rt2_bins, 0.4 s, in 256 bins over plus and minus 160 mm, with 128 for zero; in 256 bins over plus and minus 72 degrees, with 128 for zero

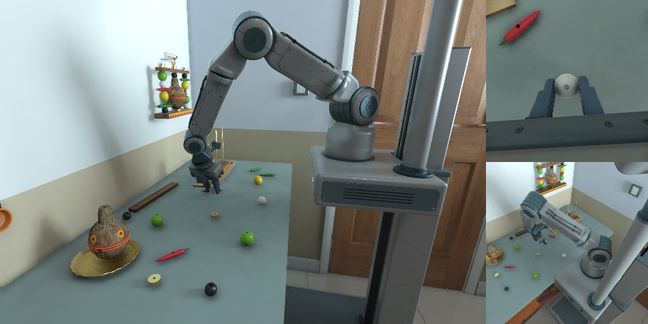R 519 18 66, -10 -41 -91, -97 25 0, 30. Base. Camera 229 862 434, 20 -94 -28, -98 -21 1

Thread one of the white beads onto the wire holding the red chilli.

0 145 90 202 128 128 128 205 128 128 128
